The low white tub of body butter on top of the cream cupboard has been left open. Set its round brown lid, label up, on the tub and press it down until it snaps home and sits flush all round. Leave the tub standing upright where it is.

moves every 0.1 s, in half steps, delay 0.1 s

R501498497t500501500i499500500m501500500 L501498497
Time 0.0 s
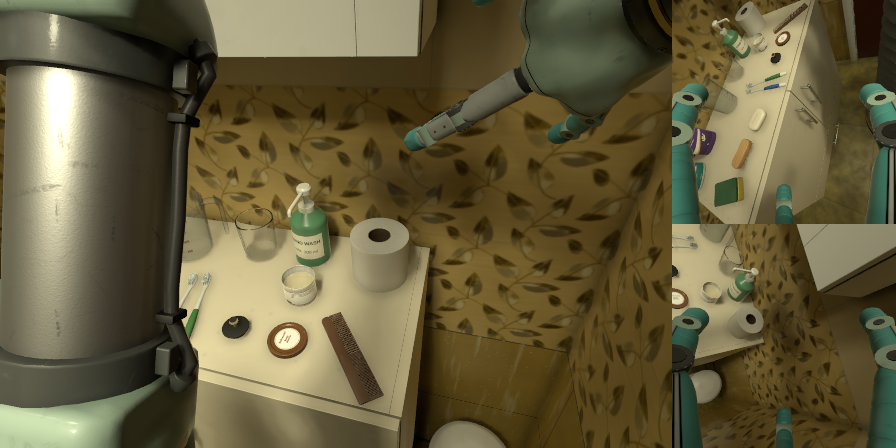C536 R536529334475554580583470546142t500418647i571541647m429541647e483488301 L352576318575558532533509406142t500582647i571459647m429459647e292575238

R493500499496500497500t500509500i492496500m508496500
R483504502491502491500t500512500i490494500m510494500
R468512508484502482500t500511500i491494500m509494500
R455520512475502474500t500507499i491495499m509495499
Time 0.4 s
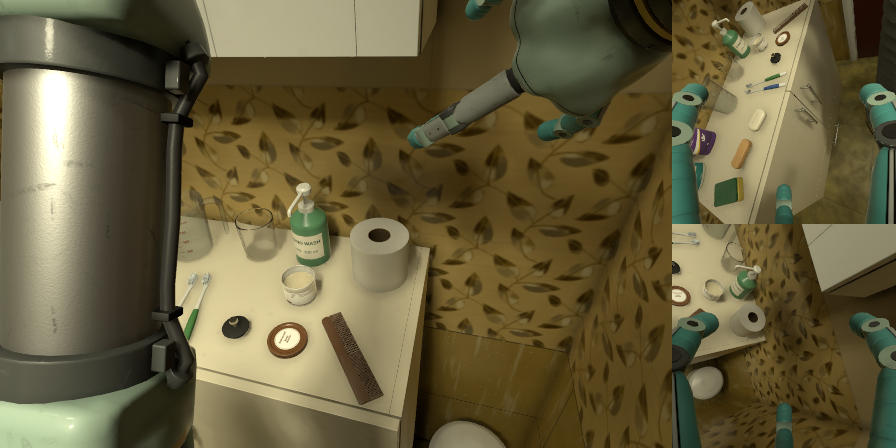C536 R534530334477557579583469547127t500429647i562536647m438536647e481489302 L352576318575558532533509406142t500582647i571459647m429459647e292575238

R443528516471502470500t500506500i491495500m509495500
R439534516470502468500t500505500i491495500m509495500
R437540517470502468500t500506500i490494500m510494500
R435546518468502469500t500507500i490494500m510494500
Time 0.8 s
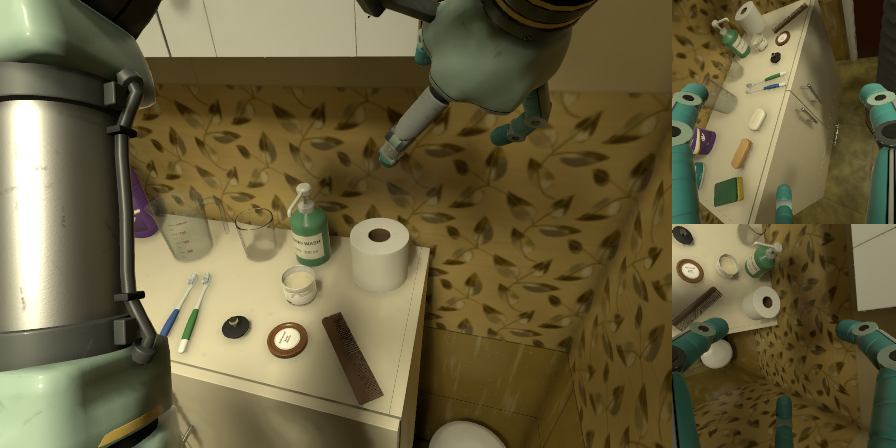C536 R524536337490573568577462552105t500437647i551530647m449530647e466496313 L352576318575558532533509406142t500582647i571459647m429459647e292575238

R429556519468502469500t500508500i492495500m508495500
R423568520468500469500t500508500i496498500m504498500
R419580522470498473500t500508500i497499500m503499500
R419588522475496479500t500497500i498499500m502499500
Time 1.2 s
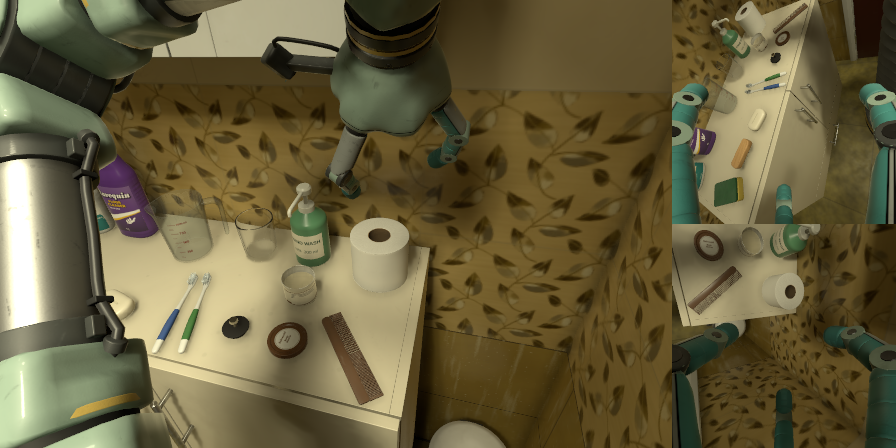C536 R512547341507585552570459559085t500446647i542525647m458525647e446513323 L352576318575558532533509406142t500582647i571459647m429459647e292575238

R421594521482494487500t500506500i486492498m514492498
R424598519486490494500t500504500i500499500m500499500
R430602516488488499500 L503496496
R434604516493488504500t500502500
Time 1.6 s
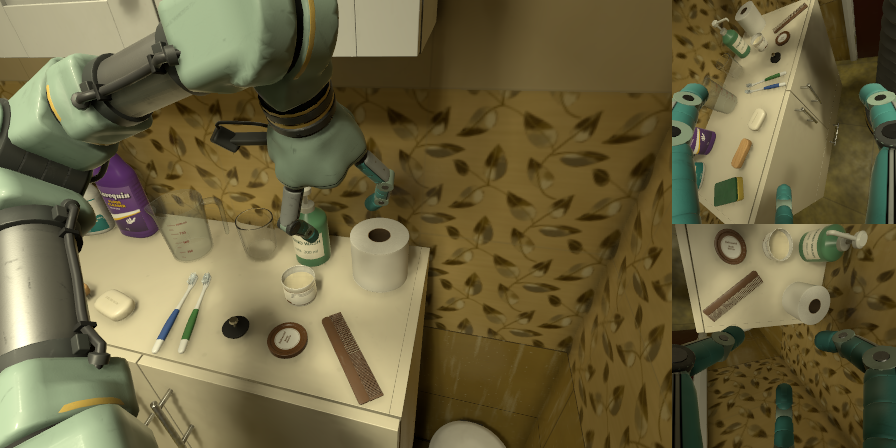C536 R497564345512590542564460566073t500451647i537521646m463521646e429535328 L351576318575558532533509406142t500582647i571459647m429459647e292575238

R439606516494488505500
R441608517494488505500i501501500m499501500e449602484
R443610516492488506500
R448612516488488506500
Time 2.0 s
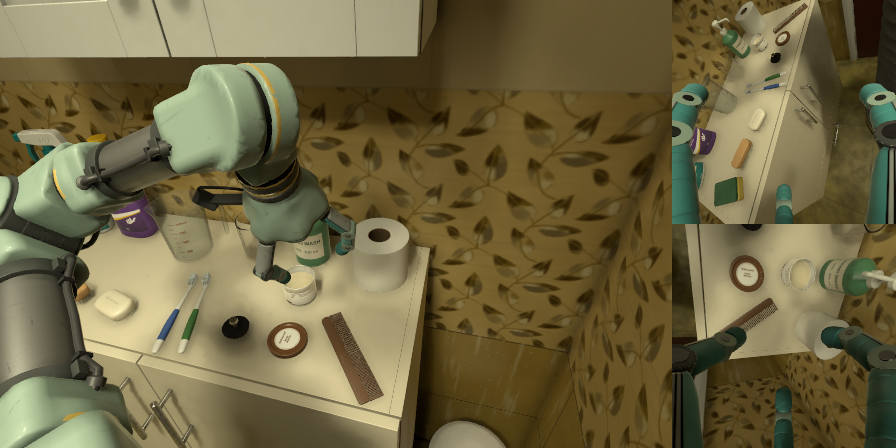C536 R486584348507592539559465572079t500453647i541523647m459523647e419554327 L351576318575558532533509406142t500582647i571459647m429459647e292575238

R454614515483490507500
R459616517478490505500
R464618517473492505500
R468618517466492504500
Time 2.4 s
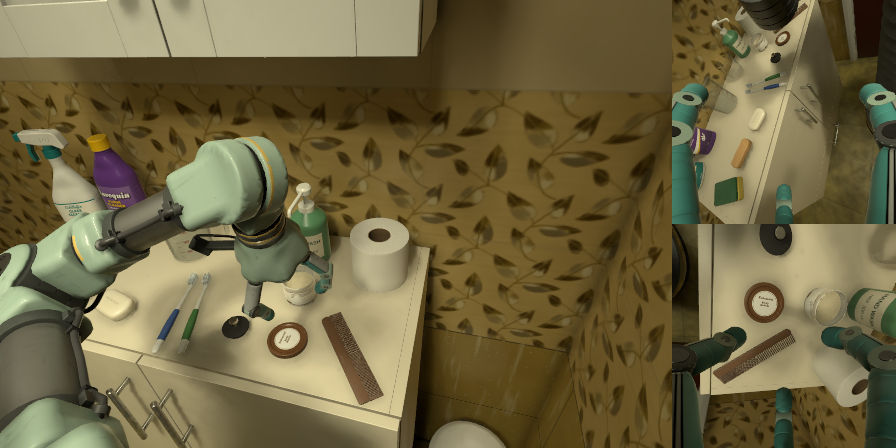C536 R477605351502596529556475579079t500453647i541524647m459524647e413573323 L351576318575558532533509406142t500582647i571459647m429459647e292575238

R478608514465494502500
R486590512467496501500
R496566509473498500500
R499548507479498499500
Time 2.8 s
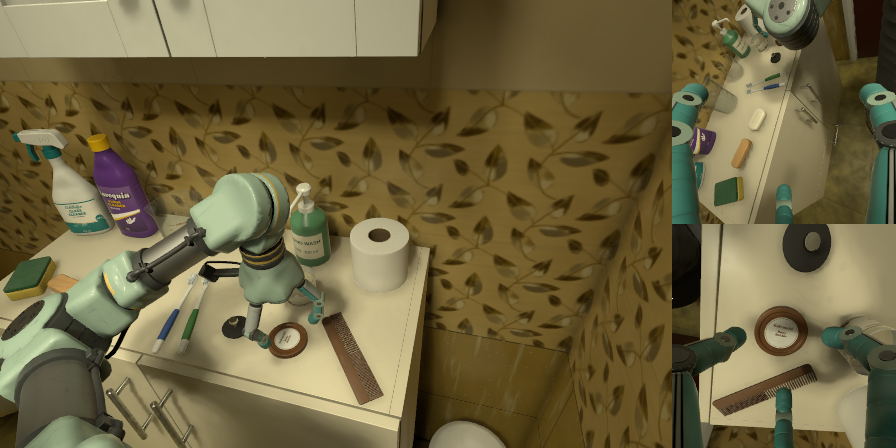C536 R473624353500600508553493584079t500453647i541524647m459524647e414589320 L351576318575558532533509406142t500582647i571459647m429459647e292575238

R502528504487498500500
hold
R502500499
hold
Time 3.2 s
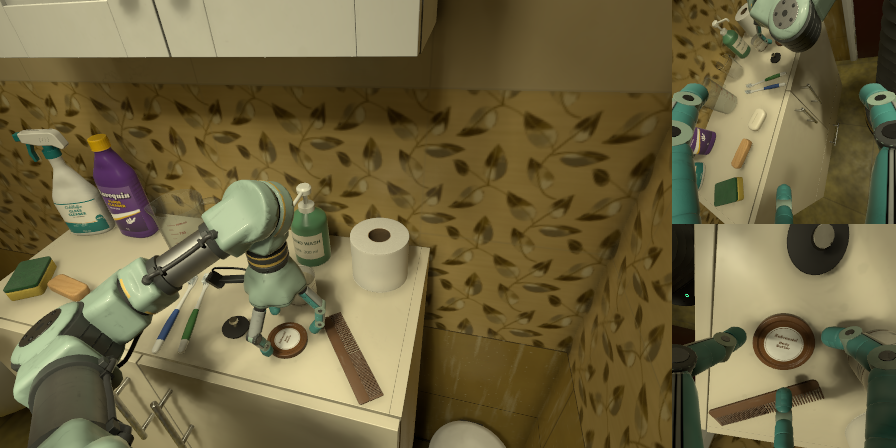C536 R473629353500600500552500585079t500453647i541524647m459524647e416594320 L352576318575558532533509406142t500582647i571459647m429459647e292575238

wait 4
R504496498
hold
hold
hold
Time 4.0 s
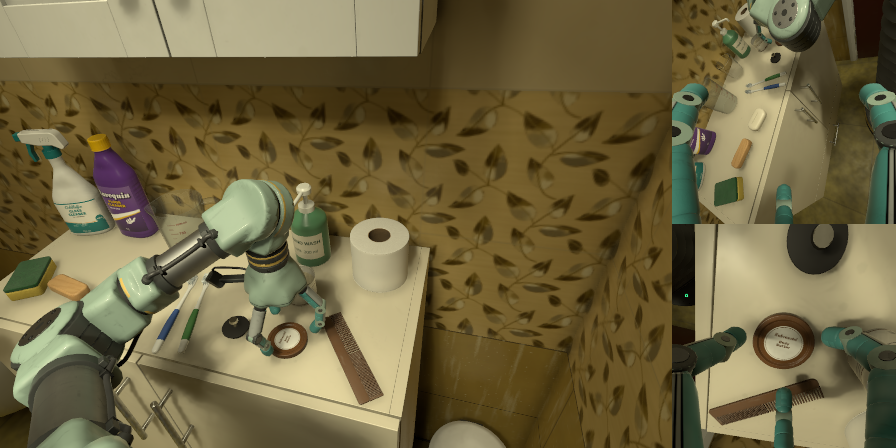C536 R473629353500600500552500585079t500453647i541524647m459524647e416593320 L351576318575558532533509406142t500582647i571459647m429459647e292575238

R501510497
R500524496
R500532496
R501528497
R502518499
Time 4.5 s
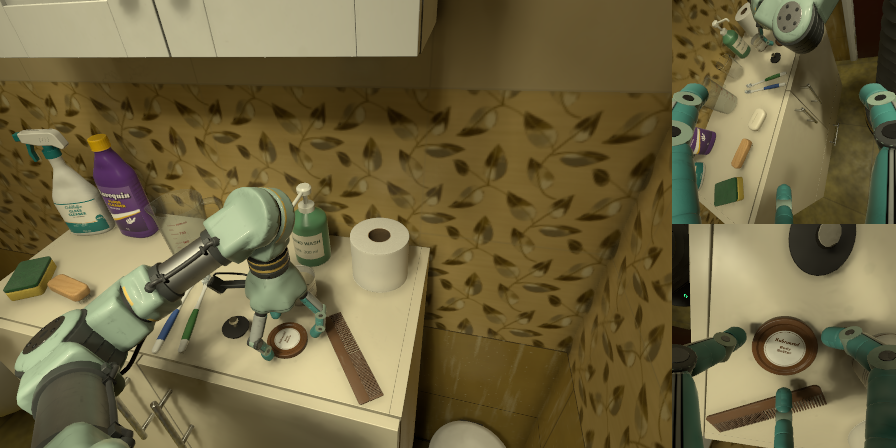C536 R472632353500600500552500585079t500453647i541524647m459524647e417597318 L351576318575558532533509406142t500582647i571459647m429459647e292575238

R502514499
hold
hold
hold
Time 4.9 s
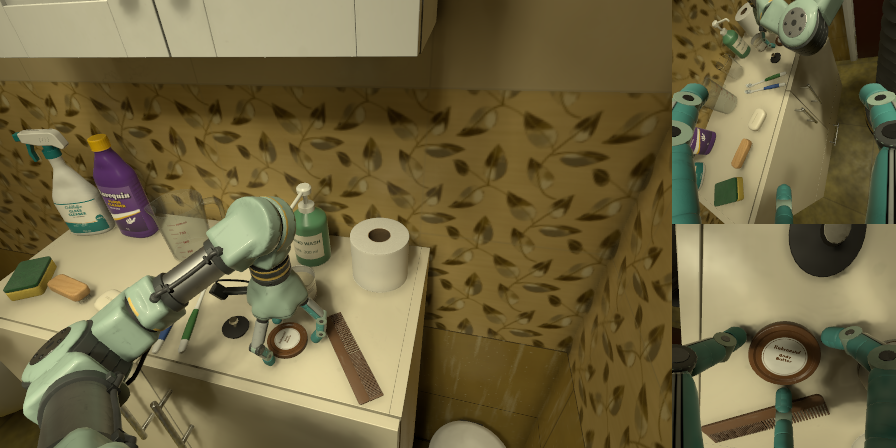C536 R472635353500600500552500585079t500453647i541523647m459523647e417600317 L351576317575558532533509406142t500582647i571459647m429459647e292575238

Rt500504500i496498500m504498500
Rt500505500
Rt500505500
Rt500505500i496498500m504498500
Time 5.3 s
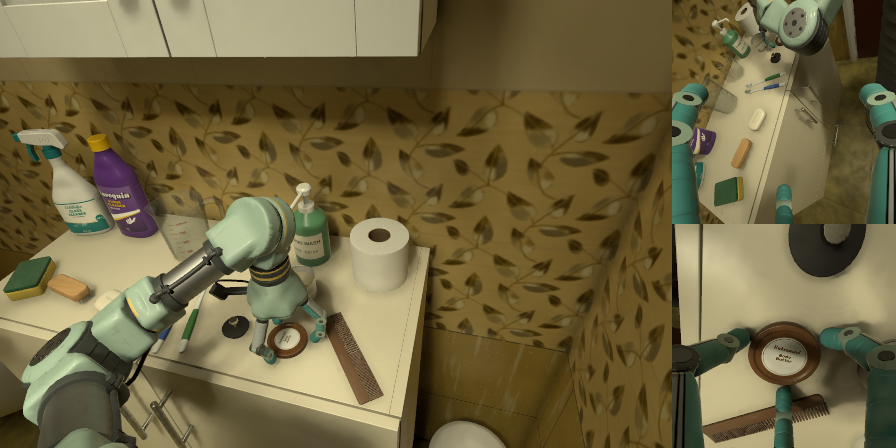C536 R472635353500600500552500585074t500456647i539523647m460523647e418600317 L351576318575558532533509406142t500582647i571459647m429459647e292575238

Rt500505500i496498500m504498500
Rt500506500i496498500m504498500
Rt500501500i496497500m504497500
Rt500503499i497498499m503498499
Rt500506498i492495498m508495498
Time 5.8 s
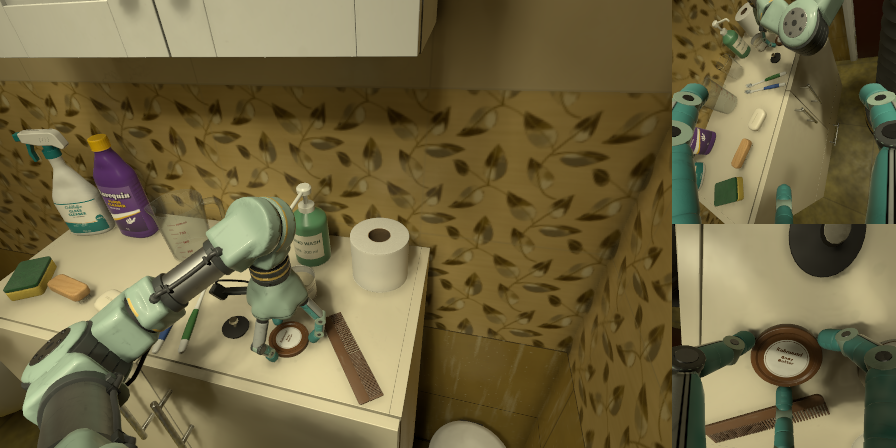C536 R472635353500600500552500585068t500461647i538522646m462522646e417600317 L351576318575558532533509406142t500582647i571459647m429459647e292575238

Rt500509498i489494498m511494498
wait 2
R503488496
R504474498
R505448502503500501500
R507428505507500501500
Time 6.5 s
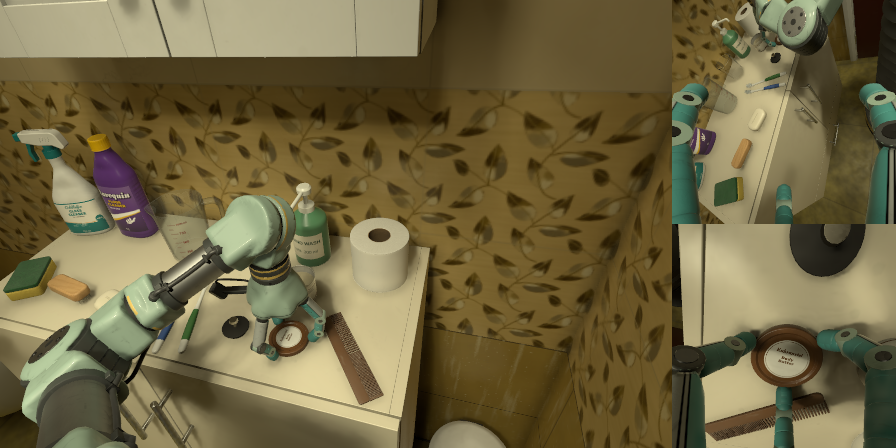C536 R473634353500600500552500585066t500462647i537522646m463521646e417599318 L351576318575558532533509406142t500582647i571459647m429459647e292575238

R515414515518500504500
R521416523530500505500
R529432534537500506500
R535452541539500506500e524480524
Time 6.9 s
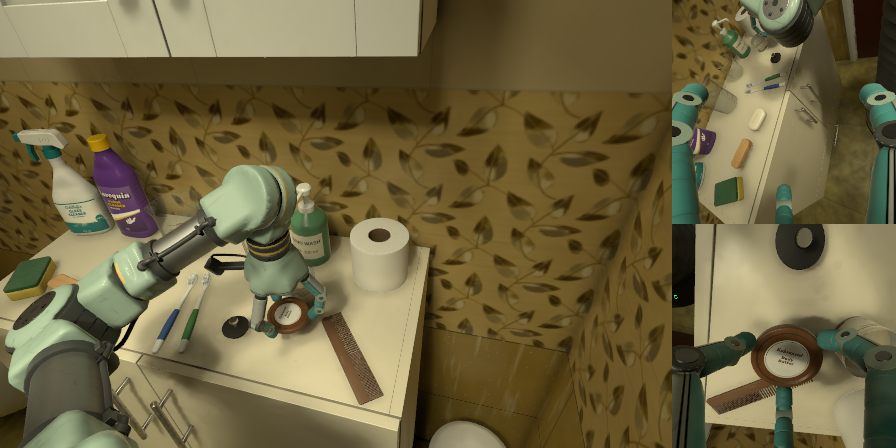C536 R474621356498600510552493585066t500462647i537522646m463521646e417587323 L351576318575558532533509406142t500582647i571459647m429459647e292575238

R544472554538500507500e537492528
R550486562535500507500e544502529
R549500560522500504500e548512527
R539510549e540516520
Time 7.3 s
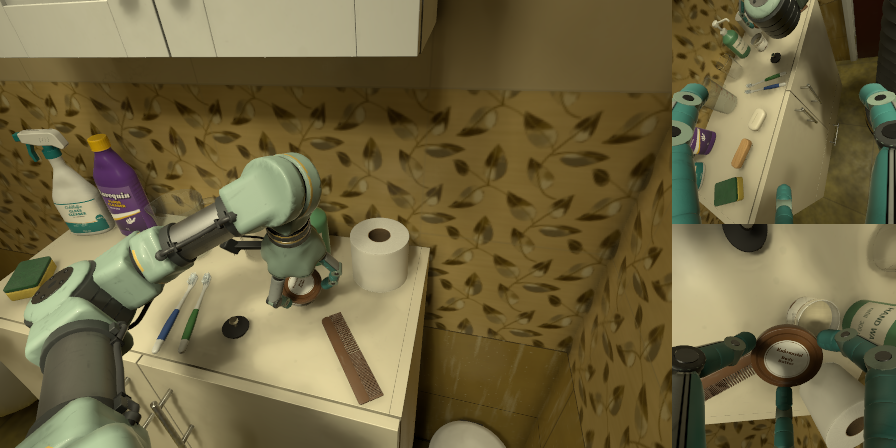C536 R481614366494595532553476581066t500462647i537522646m463521646e423583328 L351576318575558532533509406142t500582647i571459647m429459647e292575238

R525512530e523516510
hold
hold
R500496496502502499500
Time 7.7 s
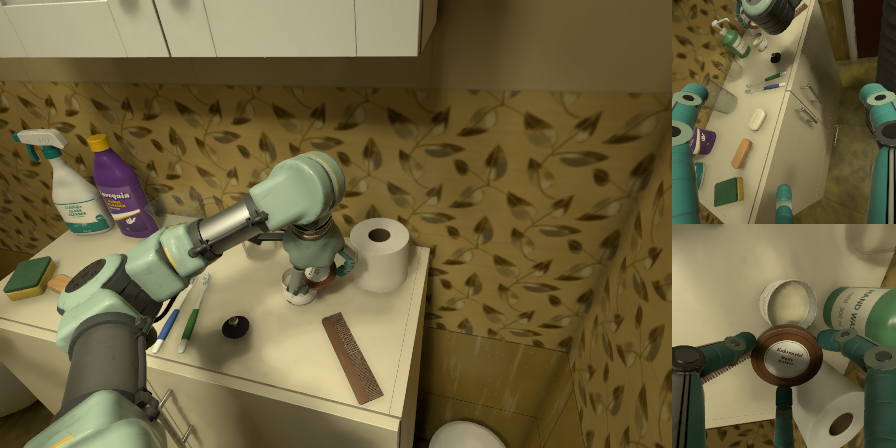C536 R486616373493593536553473580066t500462647i537522646m463521646e428585331 L352576318575558532533509406142t500582647i571459647m429459647e292575238

hold
hold
R481502503497500499500
R463506508493498499500
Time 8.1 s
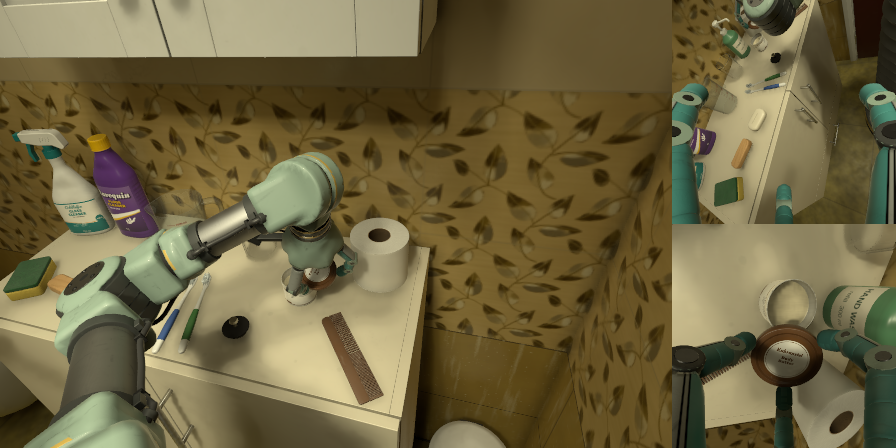C536 R486616373494593537554472579066t500462647i537522646m463521646e428585330 L352576318575558532533509406142t500582647i571459647m429459647e292575238

R447508512490498498500
R450508513490500498500
R464512514490500498500
R482518518488500499500
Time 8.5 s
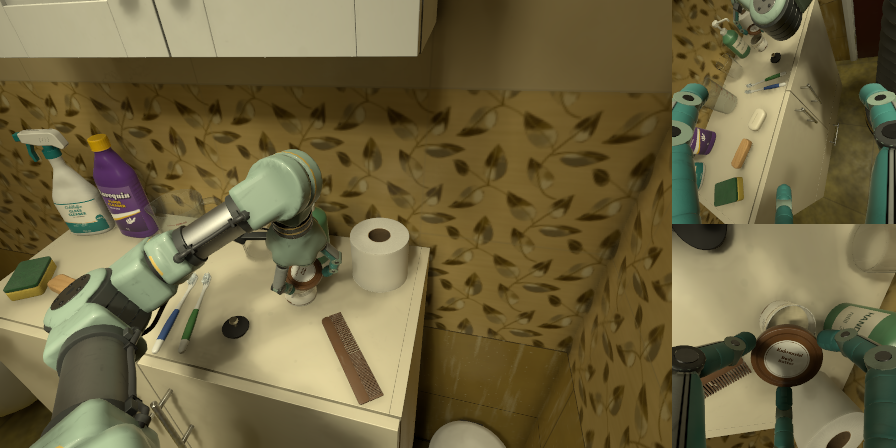C536 R478618375495595532553475581066t500462647i537522646m463521646e424588327 L352576318575558532533509406142t500582647i571459647m429459647e292575238

R496518518488500499500
R500518513488500499500
R502512508490500498500
R501508506490500498500
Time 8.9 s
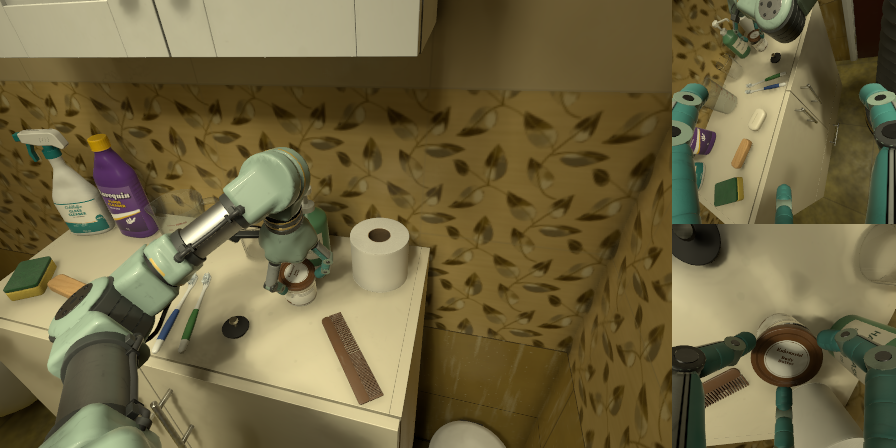C536 R476621377496597525553481583066t500462647i537522646m463521646e425591327 L352576318575558532533509406142t500582647i571459647m429459647e292575238

R499502507490500498500
R499500507490500498500
R501500506490500498500
R502500504492500497500t500506499i492496499m508496499
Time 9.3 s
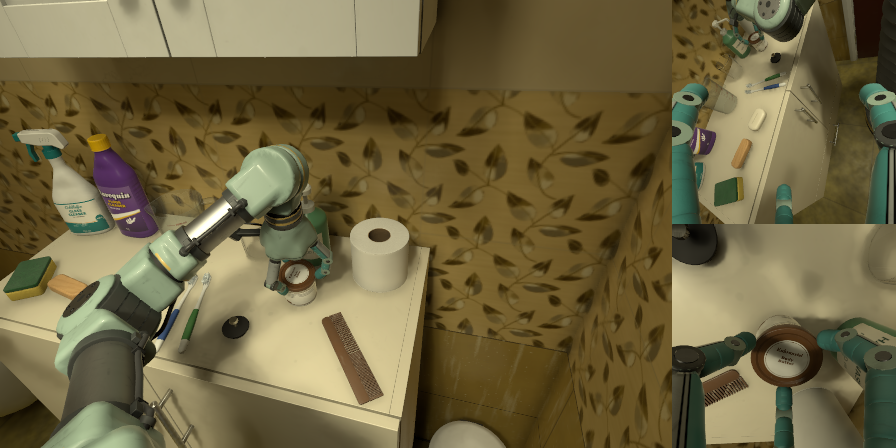C536 R476623379497598519553486584066t500462647i537522646m463521646e427590328 L352576318575558532533509406142t500582647i571459647m429459647e292575238

Rt500502500i497499500m503499500
Rt500499500i501500500m499500500
Rt500498500i502501500m498501500
Rt500497500i503501500m497502500
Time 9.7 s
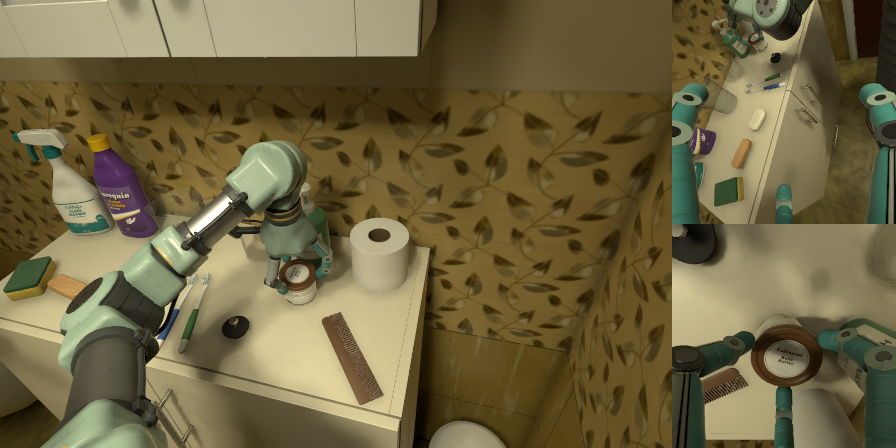C536 R476623379498599515553488584069t500461647i538522647m462522647e427590329 L352576318575558532533509406142t500582647i571459647m429459647e292575238

Rt500496500i503502500m497502500
Rt500495500i502501500m498501500
Rt500496500i499500500m501500500
Ri499499500m501499500
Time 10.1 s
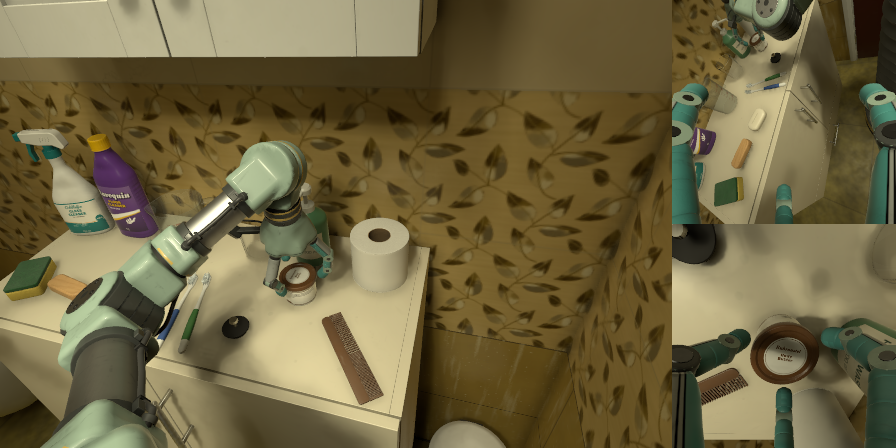C536 R476623379498599515553488584076t500456647i541524647m459524647e427590329 L352576318575558532533509406142t500582647i571459647m429459647e292575238

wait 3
R501488497
R501478497503498501500t500504500i496498500m504498500
R502470495504494500500t500512500i490494500m511494500
R503472492509490500500t500512500i490494500
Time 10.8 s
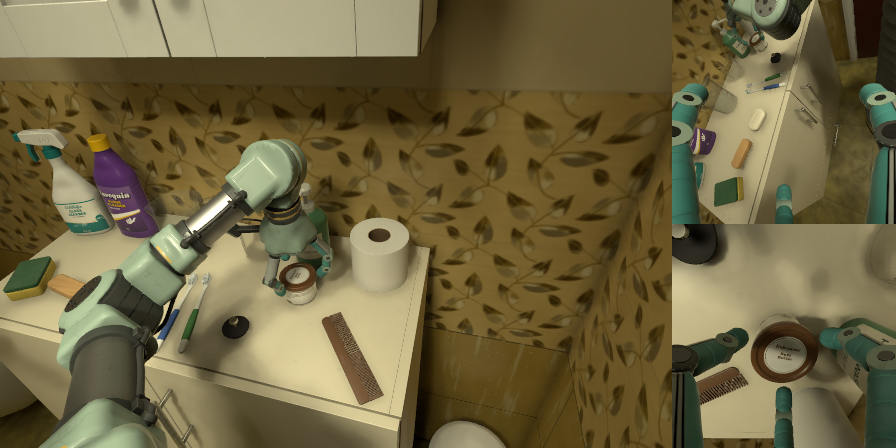C536 R476622379498599515552488584074t500455647i539522647m461522647e427589329 L352576318575558532533509406142t500582647i571459647m429459647e292575238

R504478495512486498500t500513500i489494500m511494500
R504484500514486497500t500513500i489494500m511494500
R505490504514486497500t500512500i489494500m511494500
R504496507512486498500t500506500i494496500m505497500
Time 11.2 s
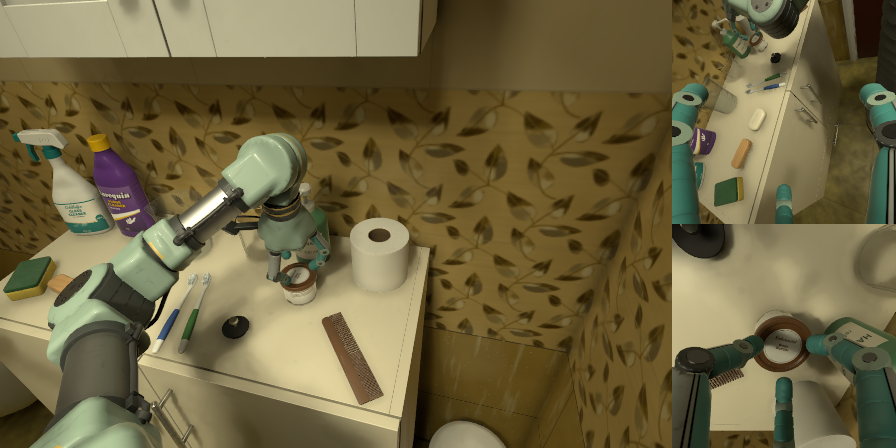C536 R476618379497598522546482587043t500472647i526515647m474515647e425587328 L352576318575558532533509406142t500582647i571459647m429459647e292575238

R504498507512484498500t500504500i495497500m505497500
R505500506514484497500t500504498i496498498m504497498
R506498503514486497500t500507497i492496496m508495496
R505500504514486497500t500499500i499499500m501499500
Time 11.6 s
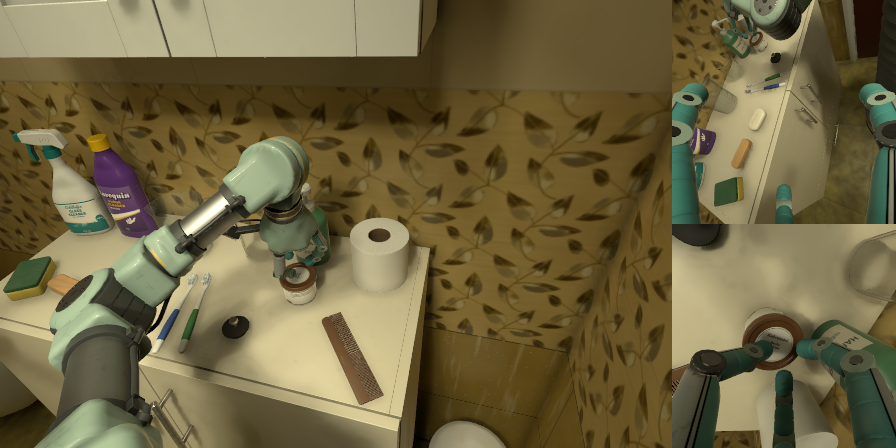C536 R477618381496596529537474589026t500480647i519511647m481511647e426588328 L352576318575558532533509406142t500582647i571459647m429459647e292575238

R505498504514486497500t500498501
R505500504515484499500
R505500506515486499500
R505500506513486500500
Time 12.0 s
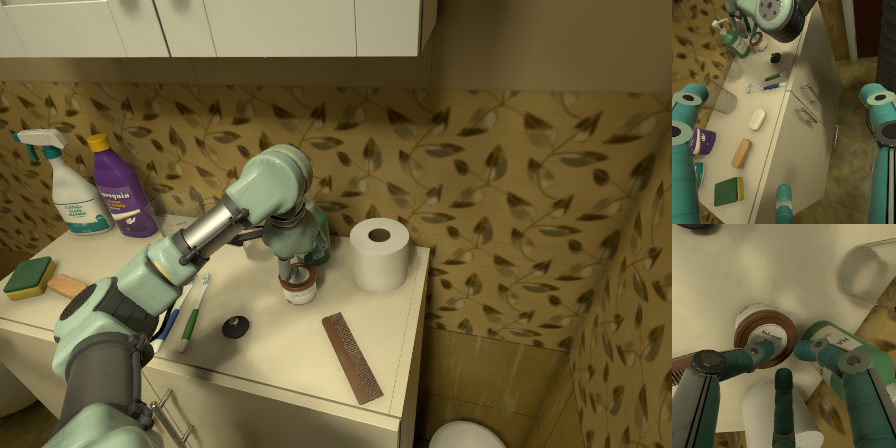C536 R477618382495593537529466589023t500481646i517509646m483510646e426591327 L352576318575558532533509406142t500582647i571459647m429459647e292575238

R505502506511490499500
R505502504506492499500
hold
hold
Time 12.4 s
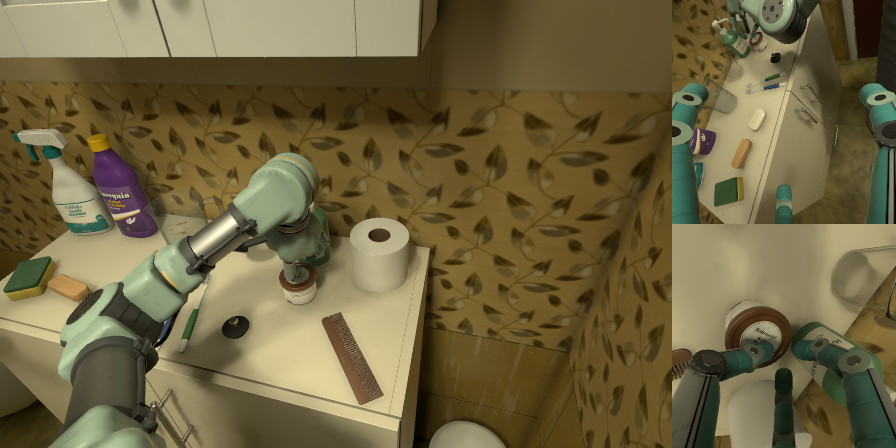C536 R478619384493590543522459589023t500481646i517510646m483510646e427594327 L352576318575558532533509406142t500582647i571459647m429459647e292575238

R502496499
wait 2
R502500499
R502504499
R501508497
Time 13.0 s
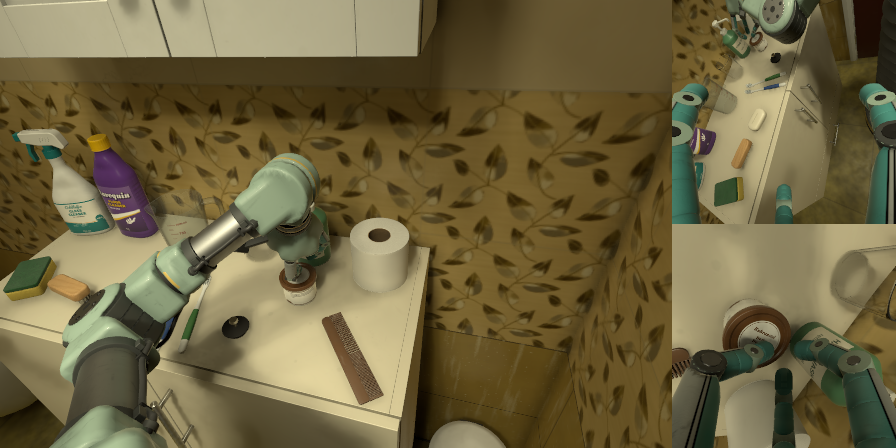C536 R478619384493590543522459589023t500481646i517510646m483510646e427594327 L352576318575558532533509406142t500582647i571459647m429459647e292575238

R501508497
R501508497
R501508497
R502510499t500498501
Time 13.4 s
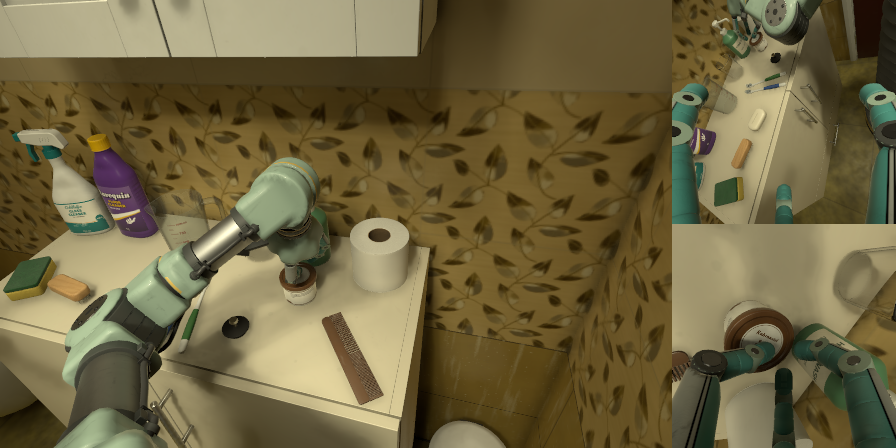C536 R478620384493590543522459589022t500482645i517510646m483510646e427596326 L352576317575558532533509406142t500582647i571459647m429459647e292575238

R502512499
R503516501t500495502
R503518501t500494503
R503520501t500492504
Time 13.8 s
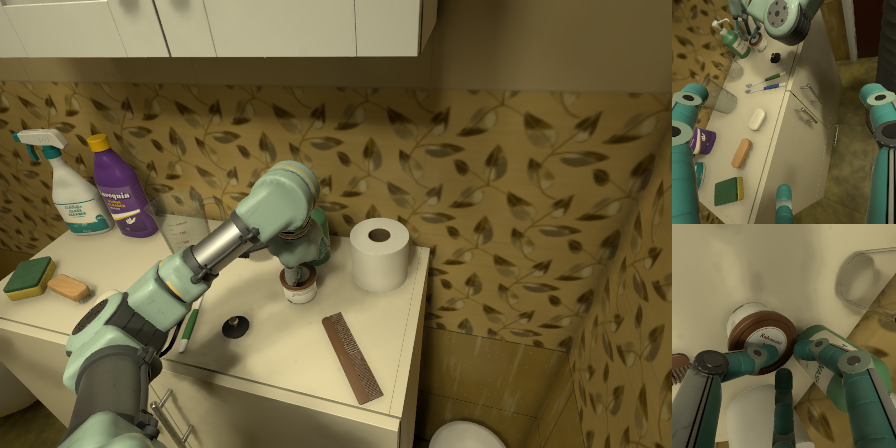C536 R478621384493590543522459589020t500486644i517510646m483510646e428597326 L351576317575557532533509406142t500582647i571459647m429459647e292575238

R504520500t500490505
R503500501t500487506
R504498500t500484507
Rt500483507
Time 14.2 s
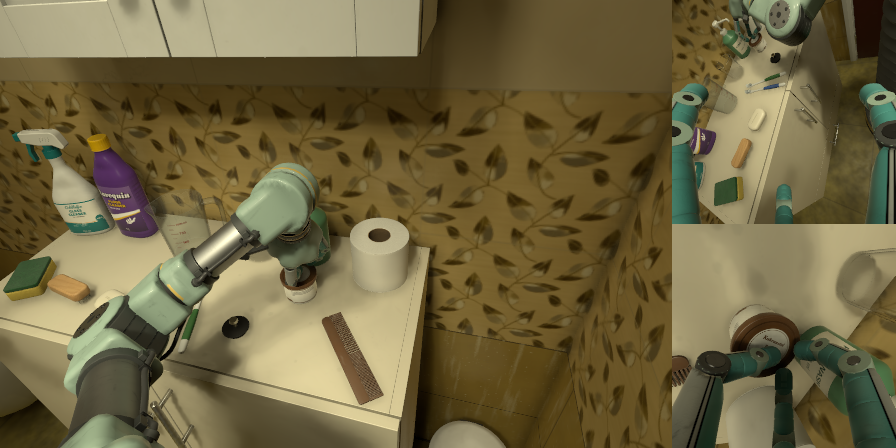C536 R477621384493590544522459589019t500486644i517510646m483510646e428598326 L351576317575557532533509406142t500582647i571459647m429459647e292575238

Rt500484506
Rt500484505
Rt500484505
R503508496t500483505
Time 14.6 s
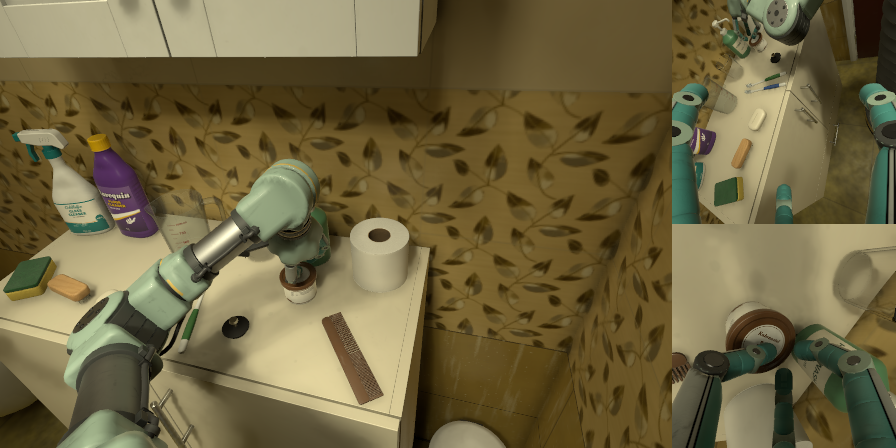C536 R478621384493590544521459588022t500483646i517510646m483510646e428597326 L351576317575558532533509406142t500582647i571459647m429459647e292575238

hold
Rt500483505
R503500492t500483505
R504486487t500480505i502502500m498501500
R508464471497500499500t500471503i509506500m491506500
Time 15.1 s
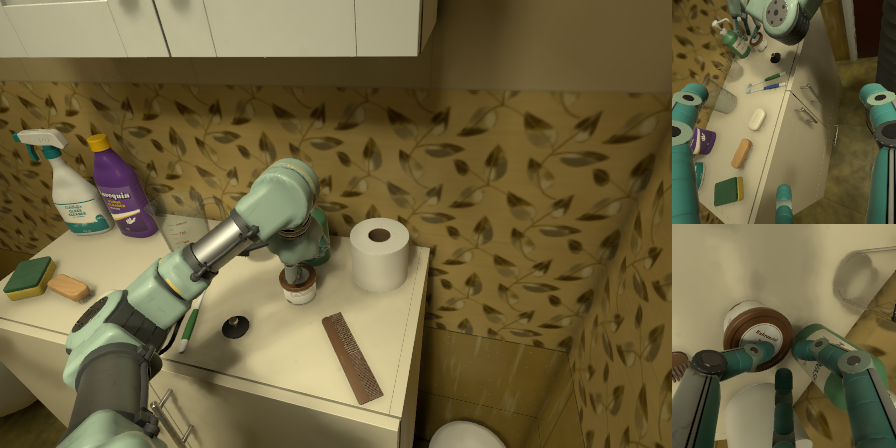C536 R478620384493590544521459589024t500479647i517510646m483510646e428596326 L351576317575558532533509406142t500582647i571459647m429459647e292575238

R511444456496500500500t500471500i511507500m489507500
R511430438496500500500t500479498i509505500
R512428428496500500500t500506498
R512440428t500516499m498501500
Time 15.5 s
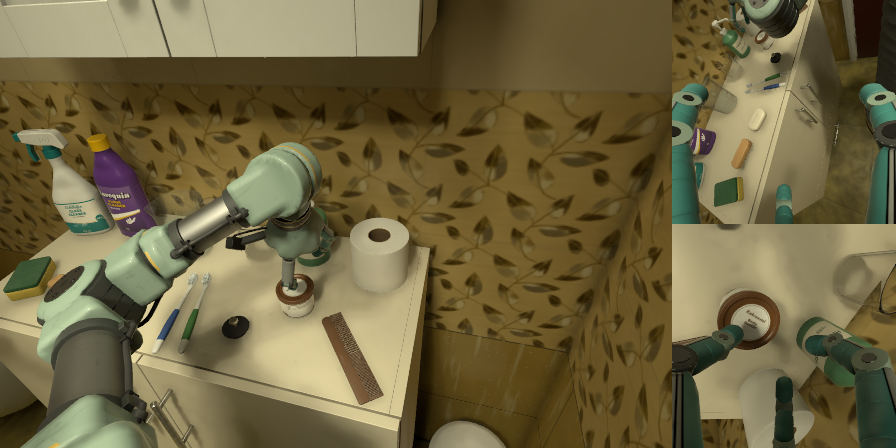C536 R479611376493591542522460589061t500449648i528516646m473516647e424584328 L352576318575558532533509406142t500582647i571459647m429459647e292575238

R511454438t500516499
R508472460497500499500
hold
hold
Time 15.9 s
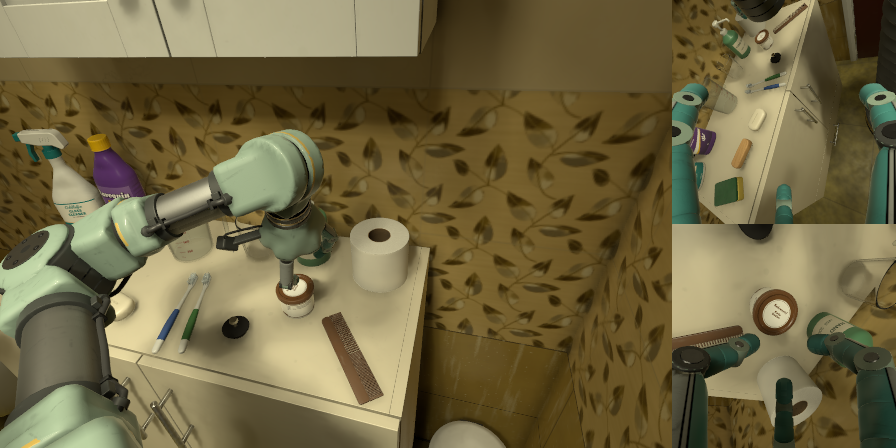C536 R481603366493591541521461590051t500466647i529517646m471517647e420570328 L351576317575558532533509406142t500582647i571459647m429459647e292575238

hold
hold
R497508486500498500500t500503500i498499500m502499500
R491522473498496501500t500511500i491495500m509494500
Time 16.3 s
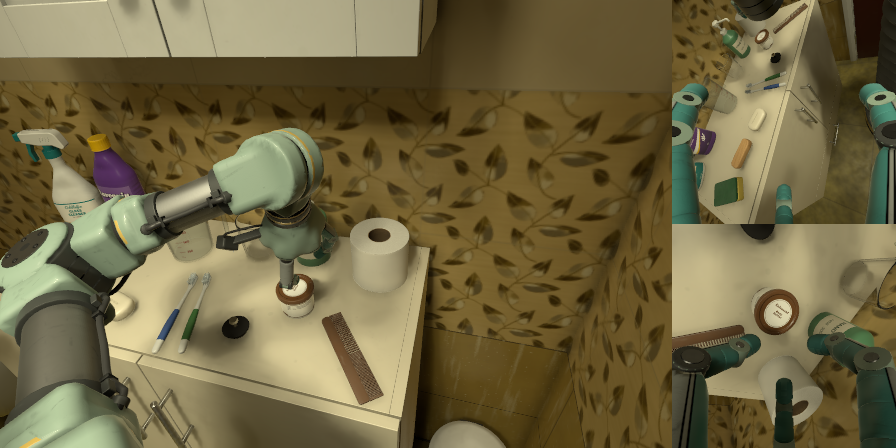C536 R481603366493591540521462590050t500467647i529517646m471517647e420570328 L352576318575558532533509406142t500582647i571459647m429459647e292575238

R483546459498494501500t500512500i490494500m510494500
R478566453498492501500t500504499i495497499m505497499
R480582457498490501500t500503500i498499500m502499500
R482588466498490501500t500502499i498499499m502499499
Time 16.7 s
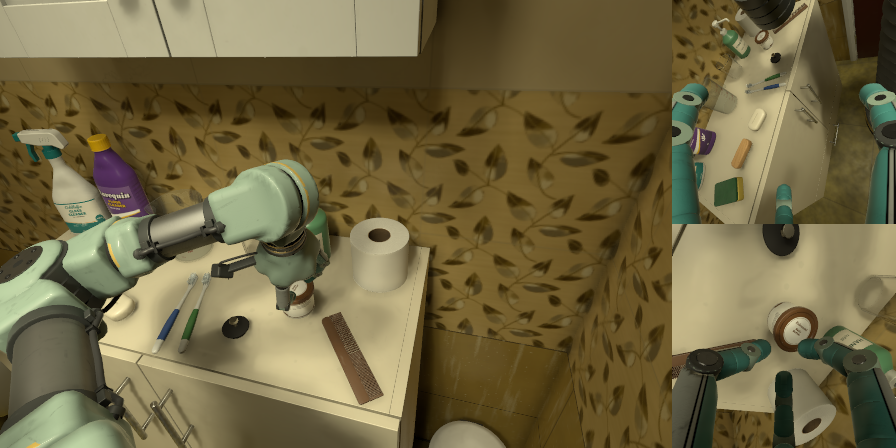C536 R477612360492592539518463591031t500477646i520512646m480512646e417574325 L352576318575558532533509406142t500582647i571459647m429459647e292575238

R490580480498492501500t500506499i494496498m507496498
R495568494t500501500i499500500m501500500
R498550505t500503499i497498499m503498499
R499538512t500498501i501501501m498501501
